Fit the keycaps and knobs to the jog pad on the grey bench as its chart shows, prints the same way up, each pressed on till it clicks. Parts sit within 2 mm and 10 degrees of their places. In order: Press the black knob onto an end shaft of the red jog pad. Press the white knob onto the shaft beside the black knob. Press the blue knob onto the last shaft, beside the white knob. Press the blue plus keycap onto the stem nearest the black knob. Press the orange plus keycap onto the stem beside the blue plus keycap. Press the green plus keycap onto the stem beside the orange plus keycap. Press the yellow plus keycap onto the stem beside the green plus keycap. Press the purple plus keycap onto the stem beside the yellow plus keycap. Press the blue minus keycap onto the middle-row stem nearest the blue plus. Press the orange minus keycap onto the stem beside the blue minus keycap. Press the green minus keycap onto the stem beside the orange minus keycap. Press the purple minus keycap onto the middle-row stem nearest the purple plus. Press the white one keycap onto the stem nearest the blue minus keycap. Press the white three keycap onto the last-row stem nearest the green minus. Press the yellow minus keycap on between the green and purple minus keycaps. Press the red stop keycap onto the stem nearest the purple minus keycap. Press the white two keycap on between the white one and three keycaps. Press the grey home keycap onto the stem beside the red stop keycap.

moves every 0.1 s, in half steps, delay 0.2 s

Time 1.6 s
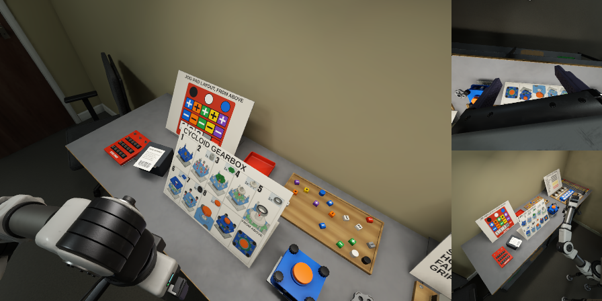C548 R468614270500600501407500537110e390598287

hold
R500496500
R500488500e500488500
R500478500e500476500
R500468500e500466502
R500458500e500458500
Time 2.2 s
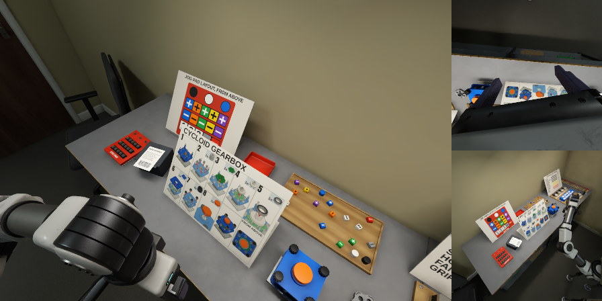C548 R468611270500600501407500537110e390595287

R500448500e502452496
R500448500e502454496
R500452500e502456498
R500456500e500456500
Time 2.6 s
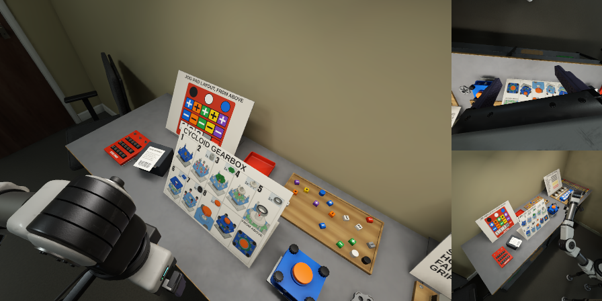C548 R468601270500600501407500537110e390586287

R500456500e500456500
R500456500e500456500
R500460500e500458500
R500462500e500460502
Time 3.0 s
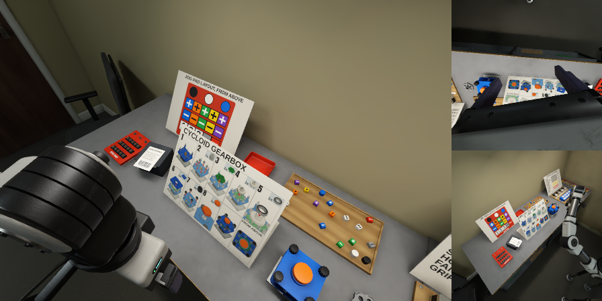C548 R468592270500600501407500537110e390577287

R500458500e500458500
R500458500e500458500
R500458500e500458500
R500460500e500458500
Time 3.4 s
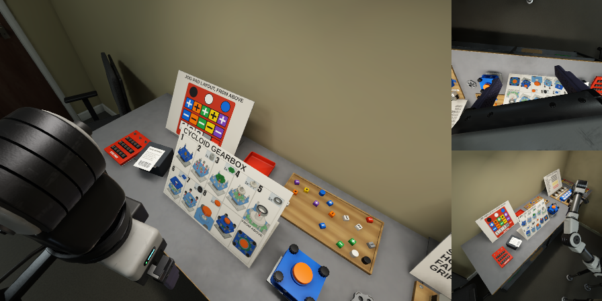C548 R468583270500600501407500537110e390568287

R500458500e500458500
R500458500e500458500
R500458500e500458500
R500460500e500458500
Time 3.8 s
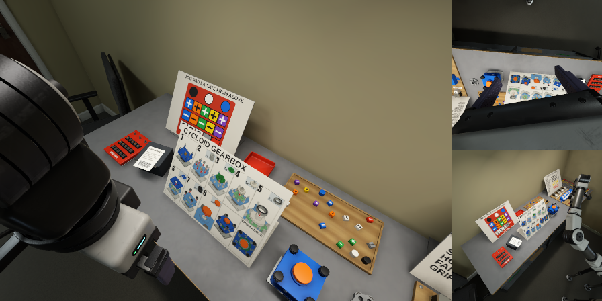C548 R468574270500600501407500537110e390559287

R500462500e500460502
R500468500e498462506
R500480500e498472506
R500492500
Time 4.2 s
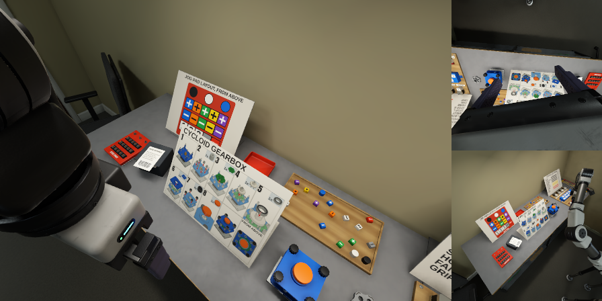C548 R468566270500600501407500537110e390550287

hold
hold
hold
R500498500
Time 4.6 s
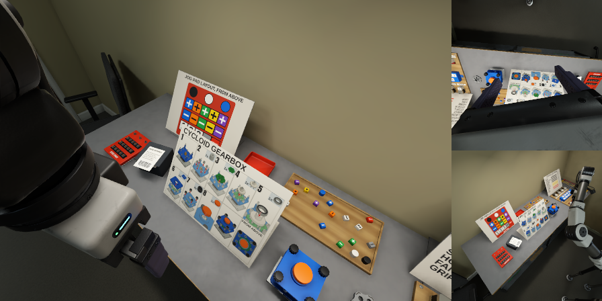C548 R468565270500600501407500537110e390549288

hold
B505499497
B515496492
B527493485
B537490479
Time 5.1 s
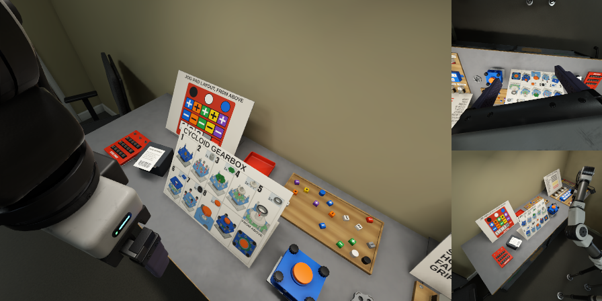C548 R469565270500600501407500538110e392549289

B546487474
B553485471
B559483467
B563482465
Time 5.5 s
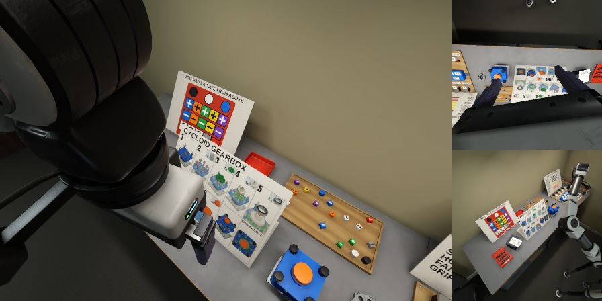C548 R487565275500600501410500544110e413549300

B565481463
B565481463
B564482464
B561483466
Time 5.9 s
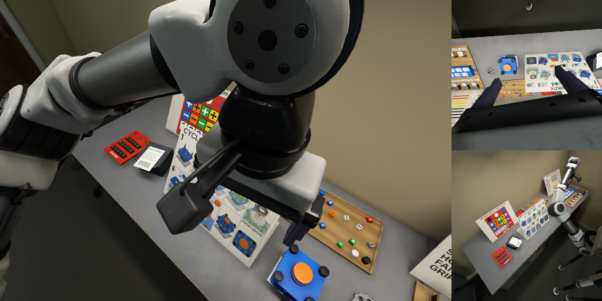C548 R515565281500600501415500553110e445549313

B555484469
B548486473
B539489478
B529492483
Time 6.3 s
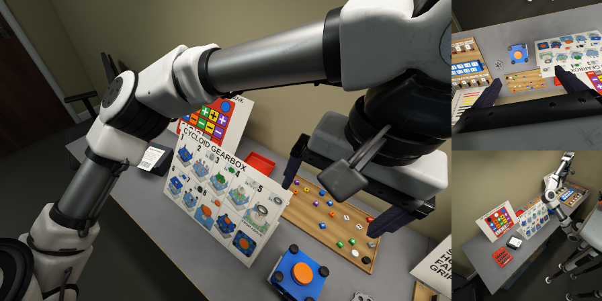C548 R543565284500600501421499561110e474549322

B519495489
B509498495
hold
hold
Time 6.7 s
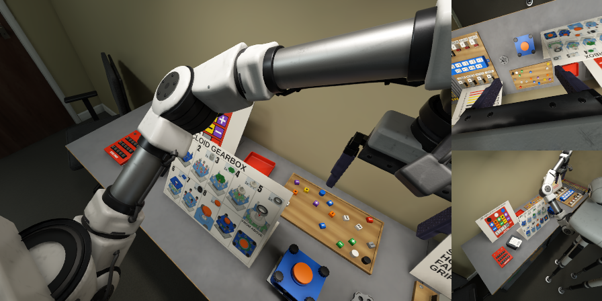C548 R555565284500600501423499564110e486549325

hold
hold
hold
hold
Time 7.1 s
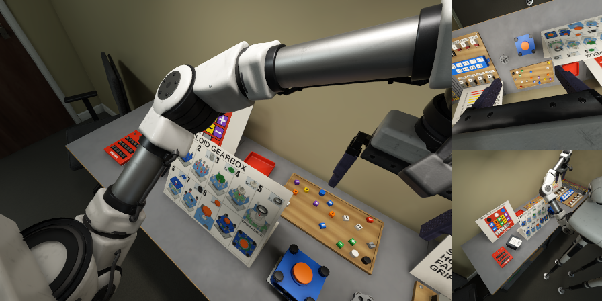C548 R554565284500600501423500564110e485549325

hold
R515516517
R531534537
R550554558500494500500
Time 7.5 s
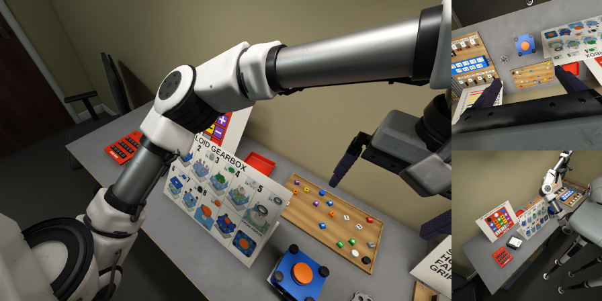C548 R556566285500600501423500564110e486549325

R563568571500488500500
R570576580500482500500
R572578582500480500500
R574578584498478500500
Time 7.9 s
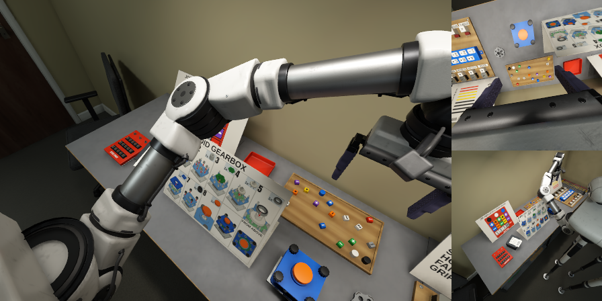C548 R568579299500600501419499558110e490557328

R572578582500478498500
R566572575500484498500
R557562565
R542546549
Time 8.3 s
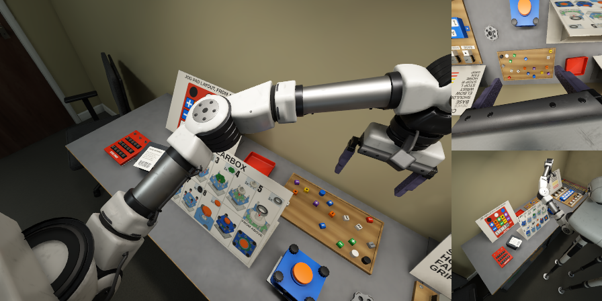C548 R583595316500600500411500546110e498566327

R529532534
R518518522502498498500
R511510511
R506504504
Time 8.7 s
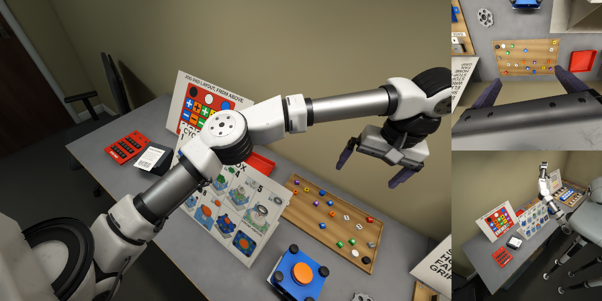C548 R589602324500600500411500545110e503571324

hold
hold
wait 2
R507522491500498500460
R514546479498494502460
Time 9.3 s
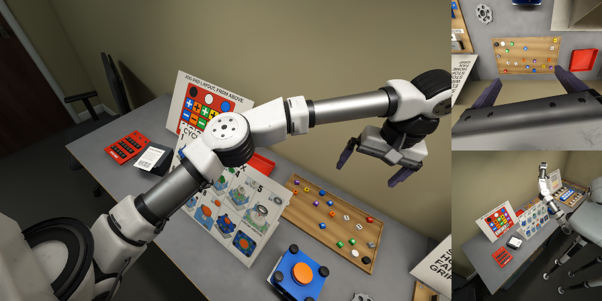C548 R590603325500600500411500545110e503571324

R519568463496478502460
R520576451492460503500
R518570449490444503500
R518558451488432503460
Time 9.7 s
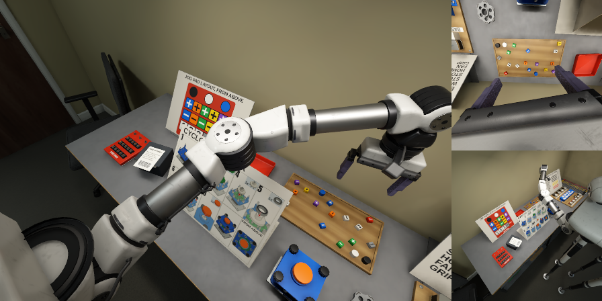C548 R593614320499600498406500534108e506577324

R522546456486426501460
R525538458484424499460
R529536462486422495471
R533534466486422495500
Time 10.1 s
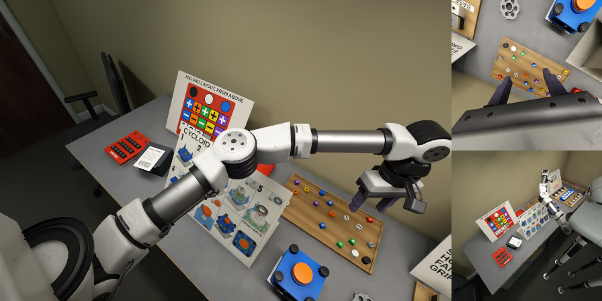C548 R597625310501599489401500485050e507583324

R536536471487424493500
R538538473489428491500
R538544475491430489500
R536550477493430489500
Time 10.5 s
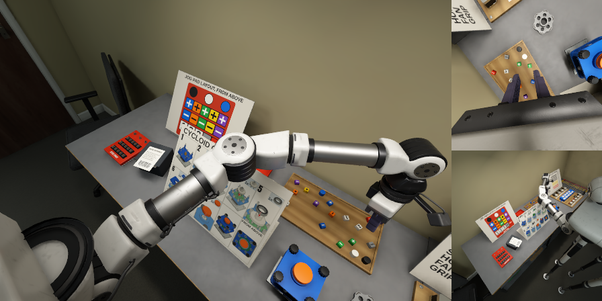C548 R604633303514598483424500435028e507587326

R536558479493434489500
R534566479495442490500
R530572478497454492500
R524572480498468494500
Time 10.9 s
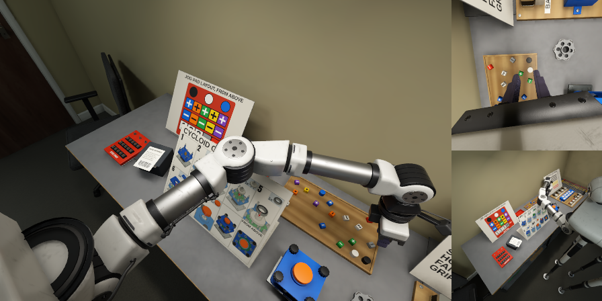C548 R612644298528595489463500407028e507592326

R515560487500482496500
R506546496
R502528500
R500518500
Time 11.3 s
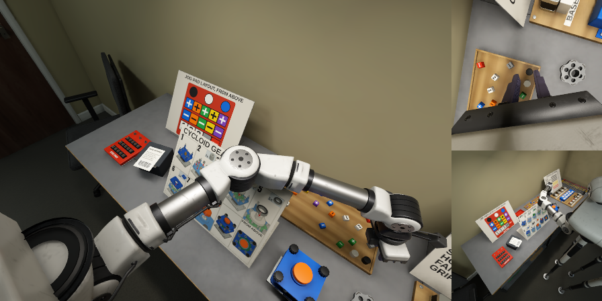C548 R616658294534594494483500401028e510597324

hold
hold
R500500500
hold
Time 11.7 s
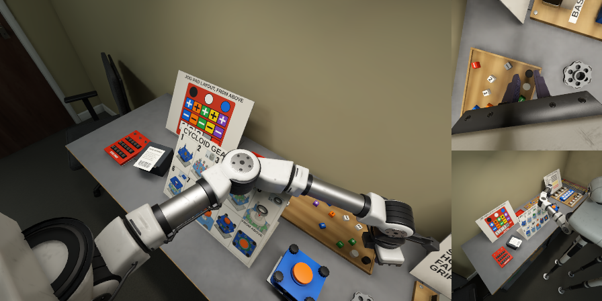C548 R616662294534594494483500402028e510598324

Re498492500
Re500474496
R500500498e503456490
Re505448484
Re506444480
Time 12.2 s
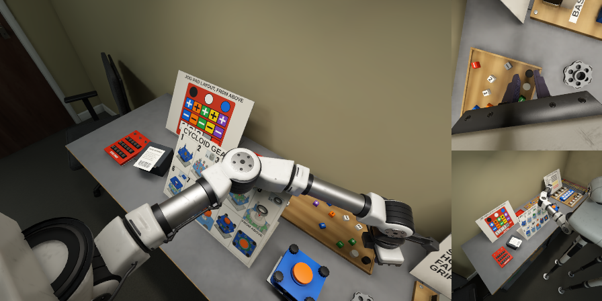C548 R616662294534594494483500402028e510593323

Re504450480
Re506454476
Re506460476
hold
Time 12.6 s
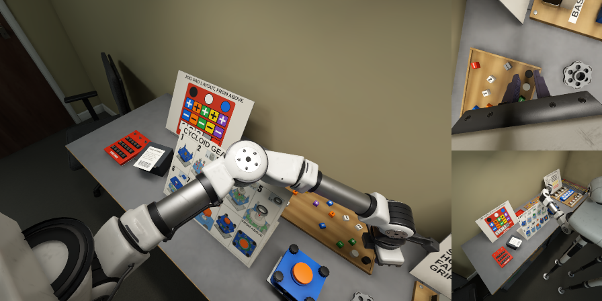C548 R616662294534594494483500401028e511583319

hold
hold
hold
R500512498
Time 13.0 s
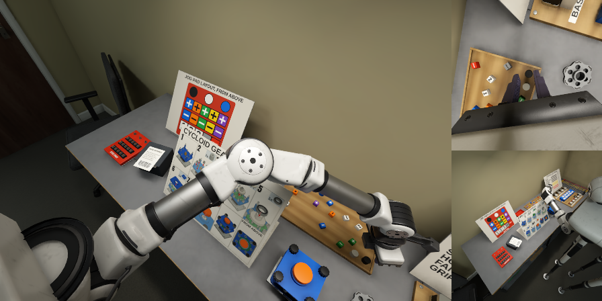C548 R616662294534594494483500401028e512580317

R500526498
R498542498
R498550498
R500546498500500502500
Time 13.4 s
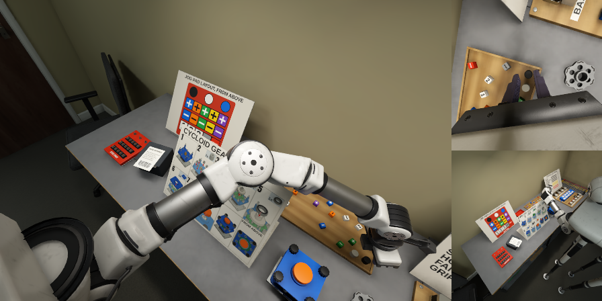C548 R616667294534594494483500401028e513583317

R500536500
R500522500
R498516500
R498516500498500500484
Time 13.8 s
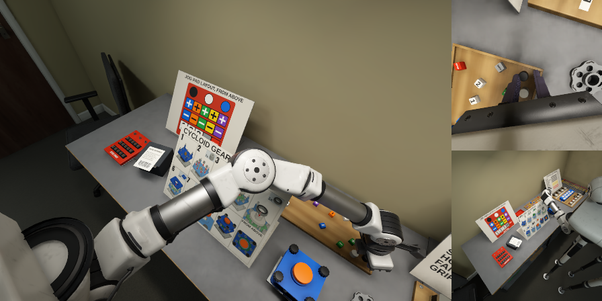C548 R616673294534594494483500401028e514587316

hold
hold
hold
hold
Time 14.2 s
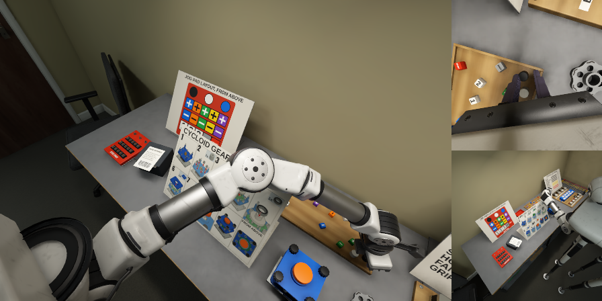C548 R616673294535594494483500401028e514586317

hold
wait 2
R498508496
R498500498
R498498500
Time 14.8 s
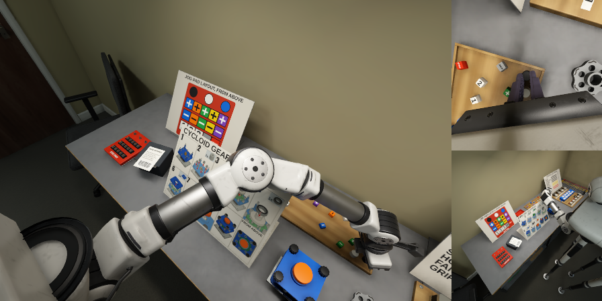C548 R616673295535594494483500401014e513586317

R500500500500500502519
R500500500
hold
hold
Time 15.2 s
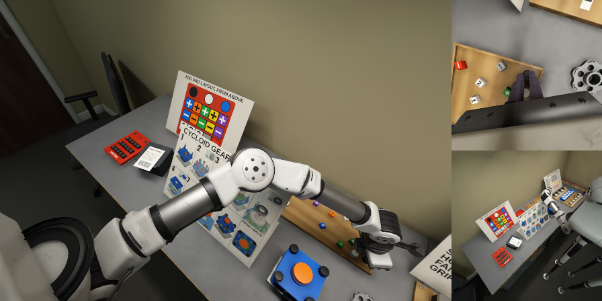C548 R616673294533594494483500401012e514587317

hold
hold
R500496500
R500480500e496482498
R500462500
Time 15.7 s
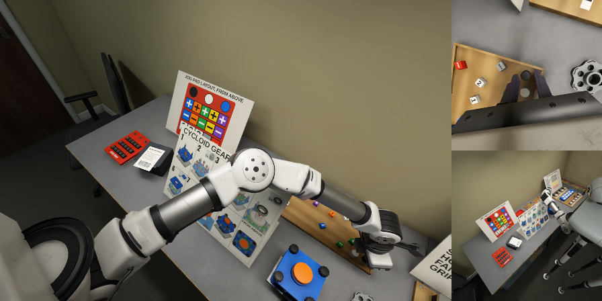C548 R616673295533594494483500401032e514586317

R500454500
R500462500
R500474500
R500484500
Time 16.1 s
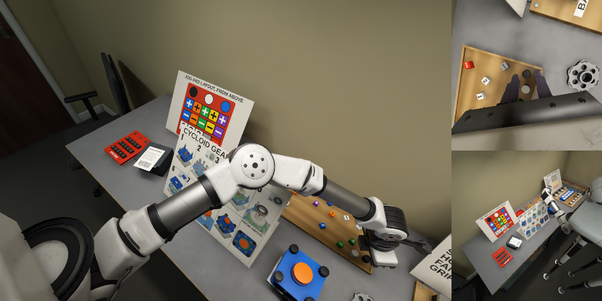C548 R616665295533594494483500401032e512581317

hold
hold
hold
hold
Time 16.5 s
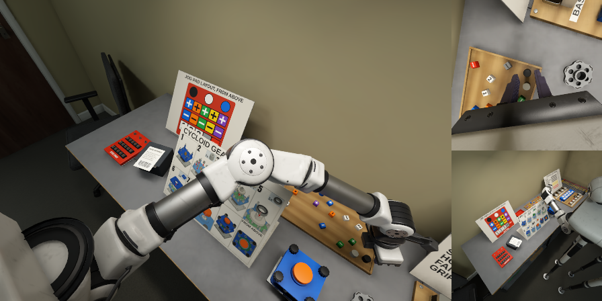C548 R616662295533594494483500401032e512580317

hold
R502478498500502500496
R508458499
R518452499
R526468498
R518498495
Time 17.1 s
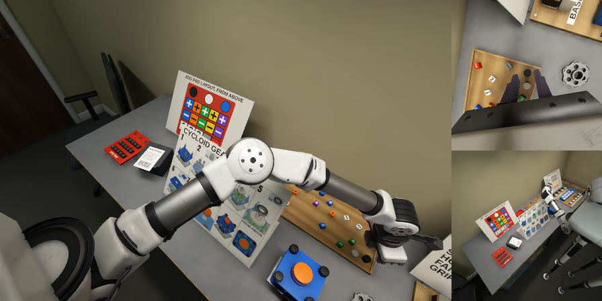C548 R617657294533594494482500402032e512578316

R500528496
R482550499500500498500
R476560500
R482554501
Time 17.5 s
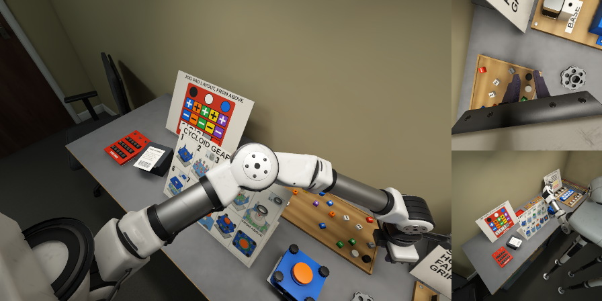C548 R620658294533594494482500402028e513581315

R492540499
R498524500
R500516500
hold
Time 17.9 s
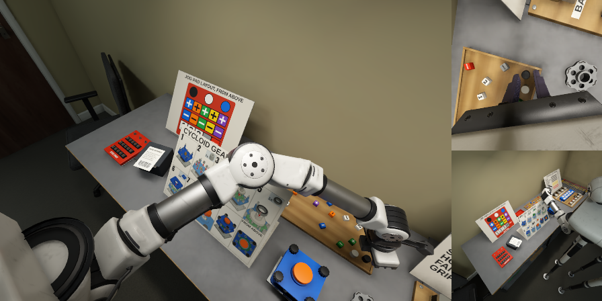C548 R616668294534594494482500402028e513584317

hold
hold
hold
hold
R502510504
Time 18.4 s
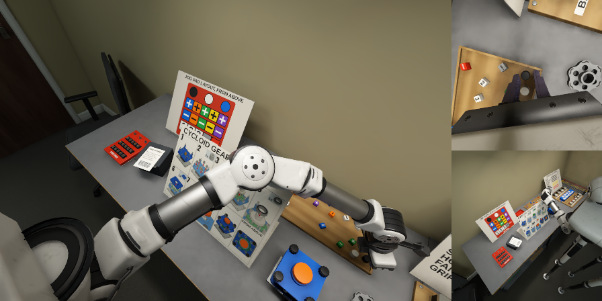C548 R617669294534594494482500402028e513584317

R506518506
R506524506
R504520504
R500516502
R500508500
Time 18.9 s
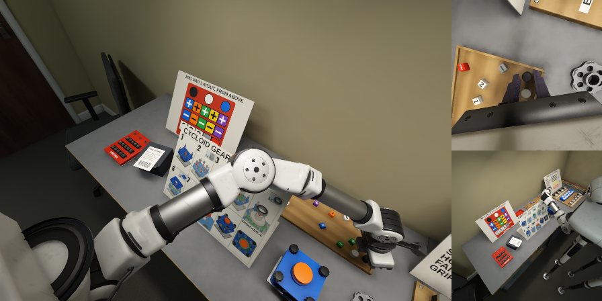C548 R617673295534594494482500402028e514588316

hold
hold
R500500500500500500485
hold
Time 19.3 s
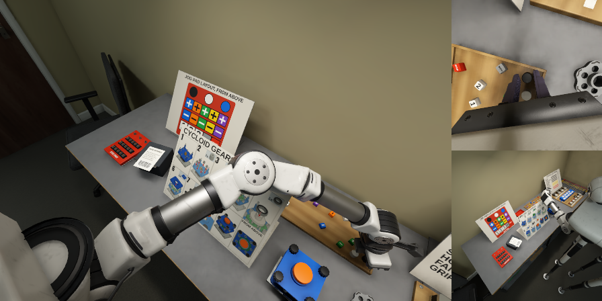C548 R617675295534594494482500402028e514588316

hold
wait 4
R500498500500500500492
hold
hold
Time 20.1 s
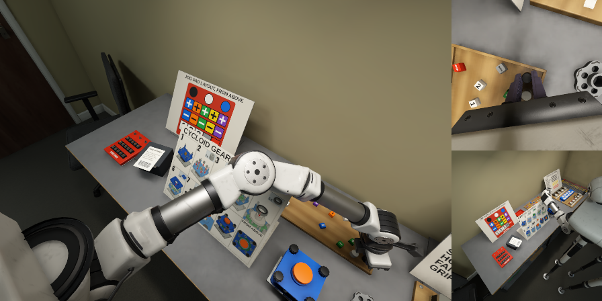C548 R617675295534594494482500402020e514588316

hold
R500476502
R496448506
R480420528500496500500
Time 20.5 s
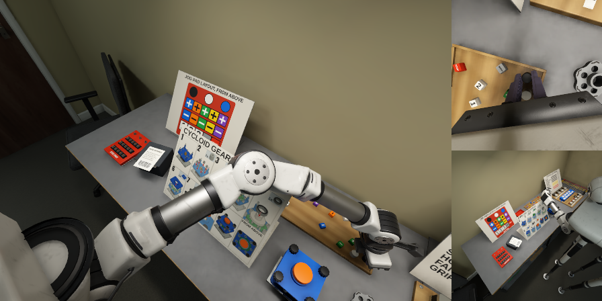C548 R617673295534594494482500402020e514587316

R460412553500492500500
R444414574500486500500e435440557
R435424583500482502500e425458566
R429436589498478502500e420476570
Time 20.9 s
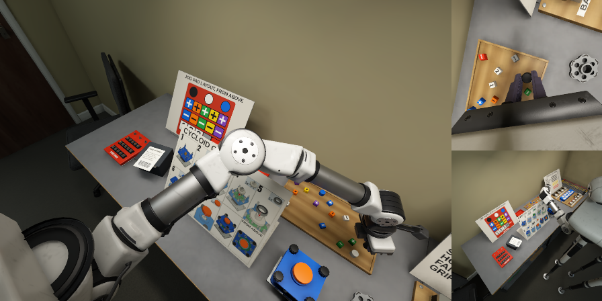C548 R610656305535594496488500401020e504575324

R426442592500474502500e416486568
R424448592500472500500e414504567
R424450592500470500500e415510561
R422456592500468502500e420506550
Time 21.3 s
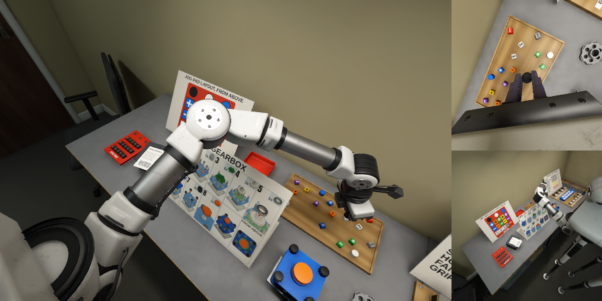C548 R595643324535594502506500400020e487571339

R423458590500466502500e420504542
R421460588500466500500e421496534
R421464588500466500500e419500530
R419464586500464500500e424500524
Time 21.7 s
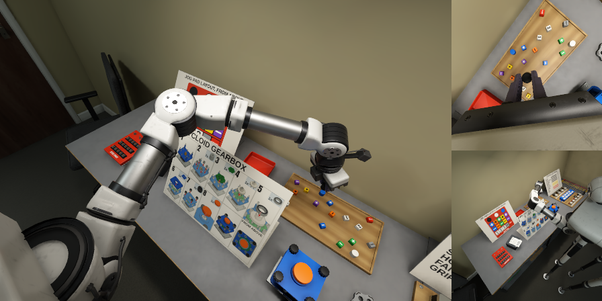C548 R578634343533594510529500404020e469572348

R415468584500464502500e424498518
R413468583500464502500e424504516
R411470581500464500500e427502512
R409472579500464500500
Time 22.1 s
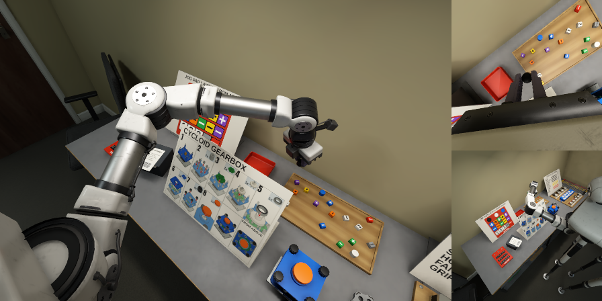C548 R561626360529594518553500415020e452572353

R410474577500464502500
R406476575500464502500e433508505
R404478573500464500500e431514505
R402482570500462500500e432502497
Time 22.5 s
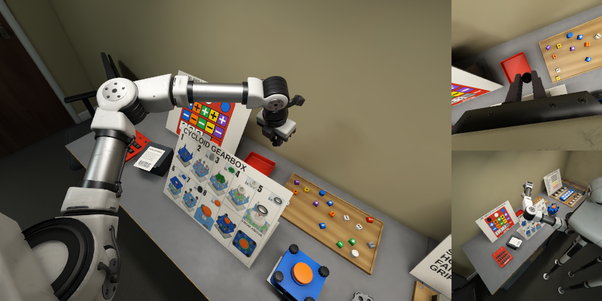C548 R541621377523594525573500432020e437571354

R400484568500462502500e437490489
R399486564500464502500e439488485
R397490564500462500500
R397494560500462500500
